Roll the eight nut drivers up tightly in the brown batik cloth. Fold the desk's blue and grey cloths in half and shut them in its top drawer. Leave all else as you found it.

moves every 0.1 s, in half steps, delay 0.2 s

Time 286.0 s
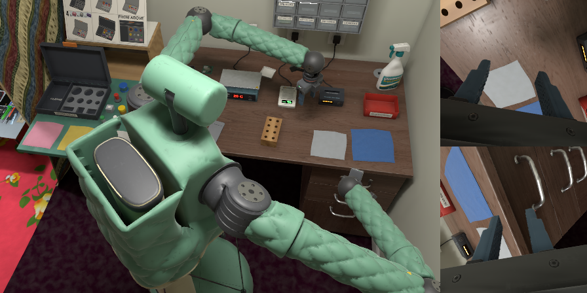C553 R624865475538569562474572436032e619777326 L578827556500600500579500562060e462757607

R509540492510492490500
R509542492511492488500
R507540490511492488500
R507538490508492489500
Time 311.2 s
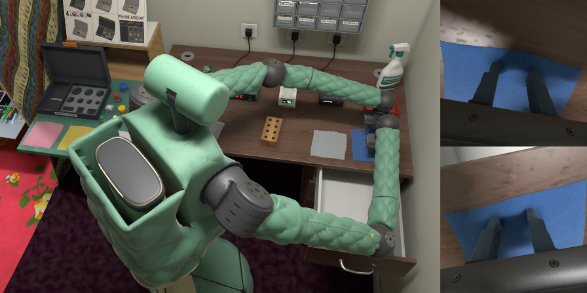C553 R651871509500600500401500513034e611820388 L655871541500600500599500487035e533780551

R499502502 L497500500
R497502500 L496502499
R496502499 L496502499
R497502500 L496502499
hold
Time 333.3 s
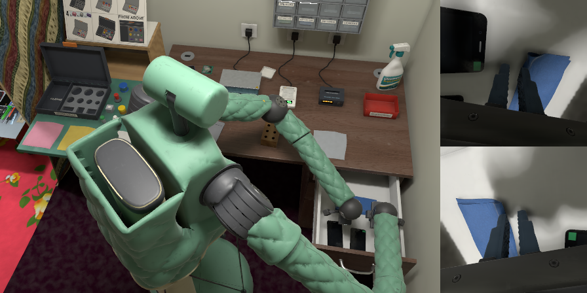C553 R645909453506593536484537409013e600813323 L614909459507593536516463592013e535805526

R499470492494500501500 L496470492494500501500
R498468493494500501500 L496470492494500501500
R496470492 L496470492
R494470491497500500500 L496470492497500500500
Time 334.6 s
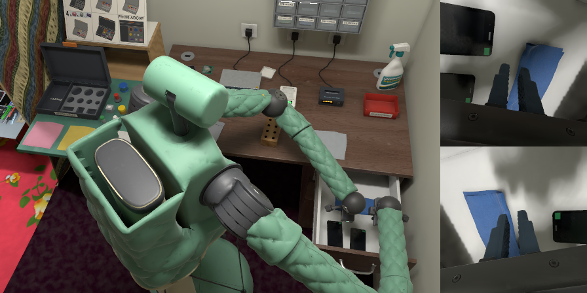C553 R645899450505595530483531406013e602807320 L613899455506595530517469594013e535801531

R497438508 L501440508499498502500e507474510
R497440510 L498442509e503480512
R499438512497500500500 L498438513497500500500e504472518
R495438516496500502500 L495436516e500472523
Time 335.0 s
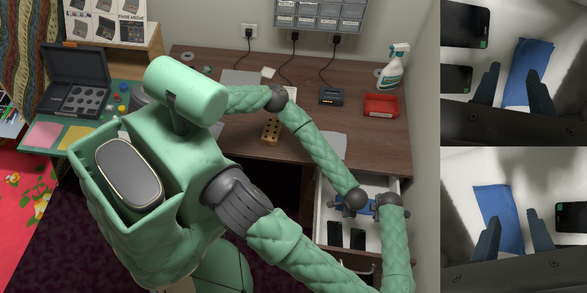C553 R644889451505595530483531406035e604802319 L614889457505595530516470594035e536795535

R493434522494500501500 L493434522497500500500e494478528
R491432526494500501500 L492434527494500501500e492474534
R489432532494500501500 L489434532493500502500
R488434536493500502500 L486434535493500502500
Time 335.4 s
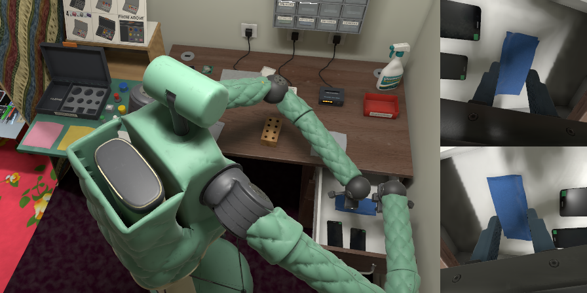C553 R644875455505596527483528405035e607800321 L613875461505596527517472595035e535788543

R484440541492500501500 L484440541492500501500
R481446545492500501500 L482446547492500501500
R478454551492500501500 L478456551493500502500
R475464556492502501500 L475466556493500502500e468484549
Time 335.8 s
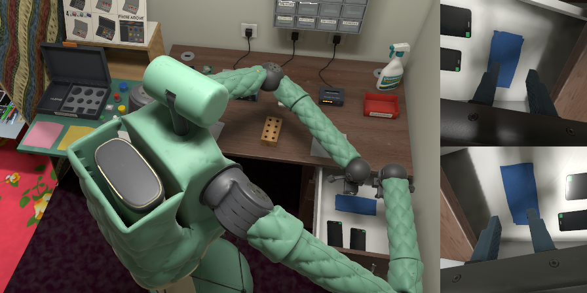C553 R641862463504597522483522404035e611800330 L611862469504598521517478596035e529782555

R474474561492502501500 L473474562492500501500e460488553
R472480564493500502500 L473480565492502501500e456492552
R469484567493500502500 L472484567493502502500e454494551
R469486567493502500500 L469486567493500502500e454496548
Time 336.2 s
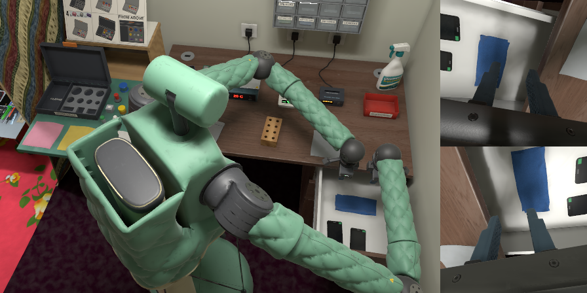C553 R635855478502599515482515403035e615803345 L605855484503599515518485597035e519779568

R472490567493502500500 L471490568493500500500
R473494565492500501500 L474494568493502500500
R475496566493500502500 L475500566493502502500
R477500563494502501500 L477502563493500502500
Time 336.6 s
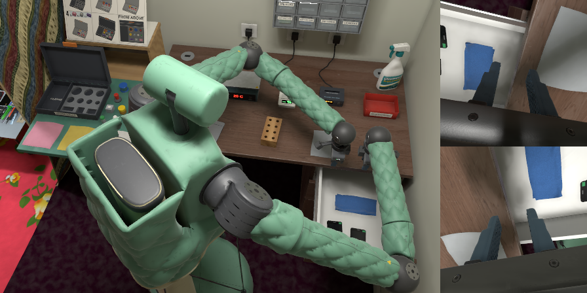C553 R630854491502599510481510402035e618807362 L600853497503599510519490598035e507777580

R478506561494502501500 L480504563494500501500
R480508560494502501500 L480508563496502502500e459500527
R481510561496500499500 L480510563496502502500e461500525
R481510558496500499500 L481512558494500501500e463504522
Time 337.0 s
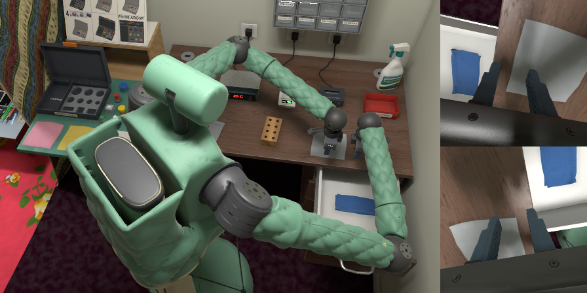C553 R626855505501600505480505402035e618810378 L595855511501600505520495598035e496777587

R482512554496500502500 L482514554494500501500
R485514546497502500500 L485514546
R488518536497502500500 L488518536497500500500
R491520526 L489520527
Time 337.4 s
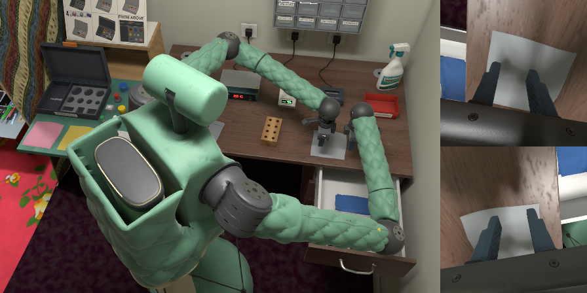C553 R622858518500600502479502402035e616812392 L592858524500600501520499598035e488778592

R495522516 L494522518
R496524512 L497524510
R497524508 L497526508
R496522505500498500500 L496522505
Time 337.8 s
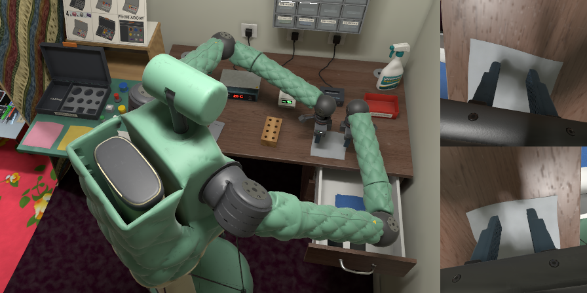C553 R621863523500600501479500402035e614814397 L590864529500600500520500598035e485780593

R498514503 L498512503
hold
L498498499
hold
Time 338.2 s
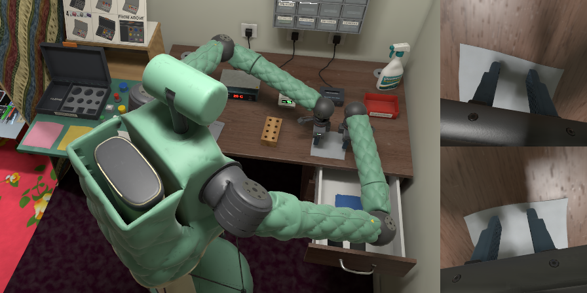C553 R621868524499600500480500402035e613815398 L590868531500600500520500598035e484782593

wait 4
R498496499
hold
hold
R498500499 L498500499
R498504499 L498504499
R498506499498500499500 L498506499
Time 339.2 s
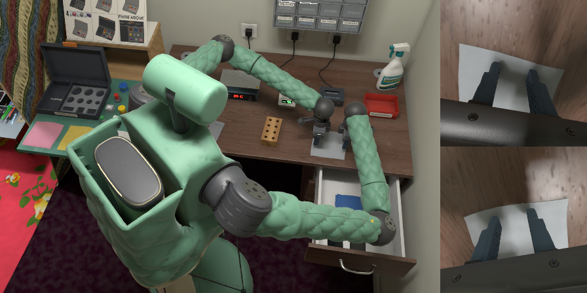C553 R621868524500600501480500402035e613815397 L590868531500600500520500598035e484782593

R498506499 L498506499
R498506499 L498504499
R498506499 L498504499498502499500
R497504500501502498500 L498504499
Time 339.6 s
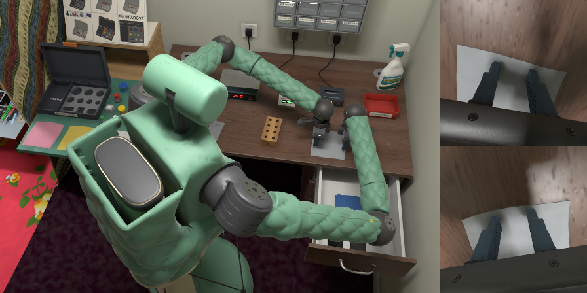C553 R621870524500600500480500402035e613816398 L590870530500600500520500598035e484783592

R496504499 L498506499
hold
R498498499
hold
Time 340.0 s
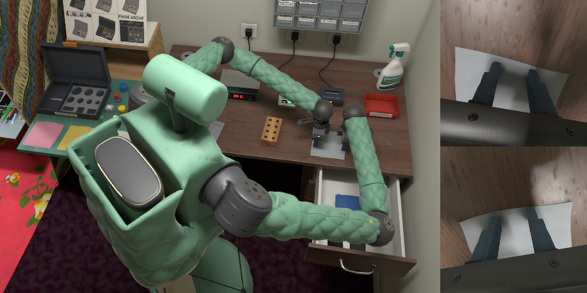C553 R620871524501600500479500402035e613817397 L590872530500600500521500598035e484784592

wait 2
R498500499 L497498500
R498502499 L497502500
R498502499 L498502499
R498502499 L498502499
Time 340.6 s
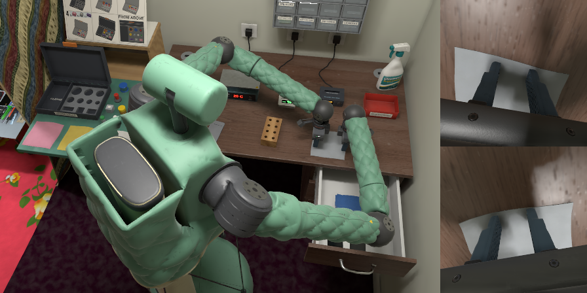C553 R621872524500600500479500402035e613817397 L590872531500600500521500598035e484784592

R498502499 L498504499
L498502499
R498504499
hold
hold
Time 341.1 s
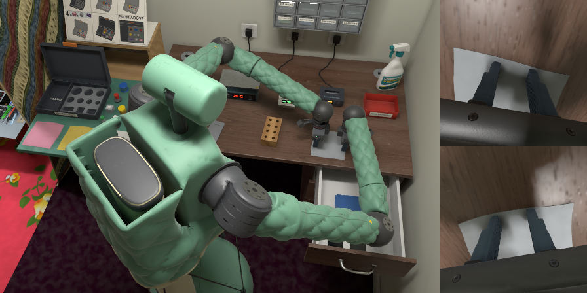C553 R621872524501600500479500402035e612817397 L590872530500600500521500598035e484785592

R498502499500500500490 L498502499500500500490
hold
hold
hold
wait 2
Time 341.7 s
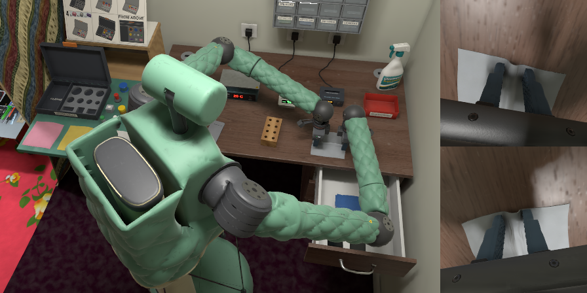C553 R621872524501600500479500402025e612817398 L590872530500600500521500598025e484785592

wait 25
R498504499
hold
R498502499
hold
hold
L498504499
hold
L498502499
hold
hold
hold
hold
hold
hold
hold
hold
R498504499
hold
R498502499
hold
hold
hold
hold
R498502499500500500490 L498502499500500500490
hold
hold
hold
R498502499500500500497 L498502499500500500497
hold
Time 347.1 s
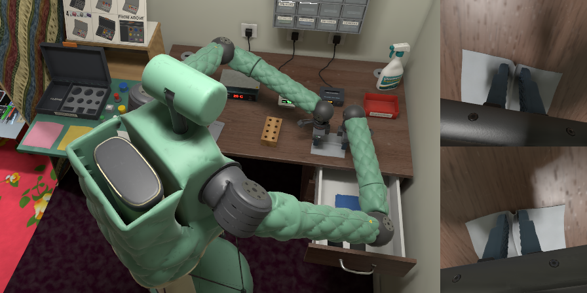C553 R621872524501600500479500402015e612817398 L590872530500600500521500598016e484785592

hold
R498504499
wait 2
R498502499500500500494 L498502499498500499494
R498502499500500500494 L498504499498500499494
R498502499500500500494 L497502500500500500495
hold
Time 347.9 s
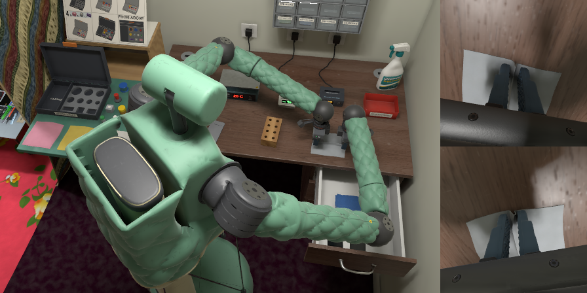C553 R621872524501600500479500402012e612817398 L590872530500600500521500598004e484785592

R498504499500500500495
R498502499
hold
hold
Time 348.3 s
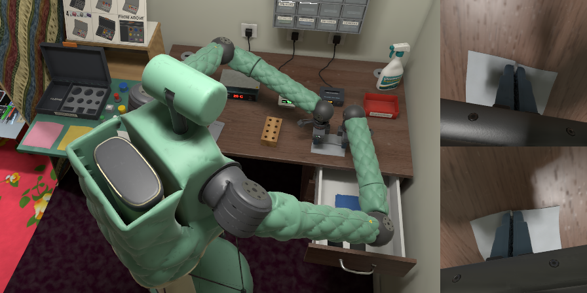C553 R621872524501600500479500402002e612817398 L590872530500600500521500598003e484785592

hold
hold
hold
hold
R498504499
hold
R498502499 L498504499
hold
hold
L497502498
hold
hold
hold
hold
hold
hold
hold
hold
R498504499
L497504500
R498502499
L498502499
hold
hold
hold
hold
hold
hold
hold
R498504499
hold
R498502499
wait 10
R498504499
hold
R498502499
hold
hold
hold
R498492499 L497494500
R498482499499498502500 L497484500500498500500
R498476499 L498476499
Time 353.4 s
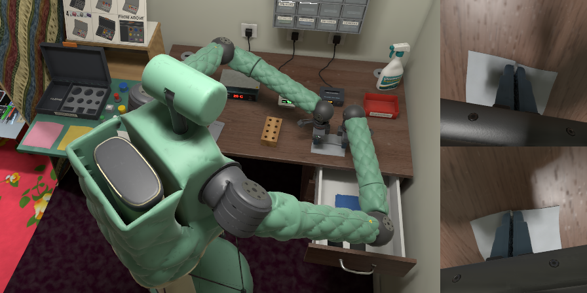C553 R621872524501600500479500402002e613817398 L590872530500600500521500598003e484785592

R498472499 L497474498
R497472498 L497474498
R498474499 L498474499
R498476499 L499474502
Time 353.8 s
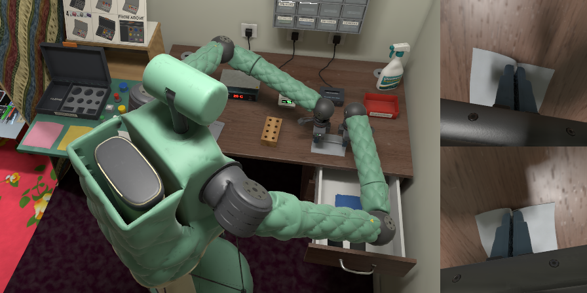C553 R620867524500600500480500402002e614815398 L590867530500600500520500598003e484783593

R498476499 L499476502
R497474500 L498476499
R499472502 L497472498
R498472499 L497472498
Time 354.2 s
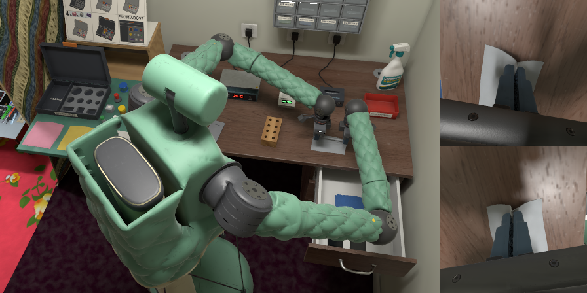C553 R621863524500600499480499402002e615813398 L590863531500600500520500598003e484780594

R498470499 L498472499e507486500
R498472499 L500472500
R498472499 L499472502
R498474499 L497474500
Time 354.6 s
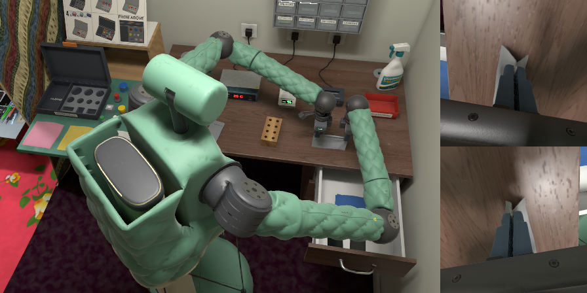C553 R621856524500600500480500402002e616811398 L590856530500600500520500598003e484777595

R498474499 L498472499
R498484499
L498494499
hold
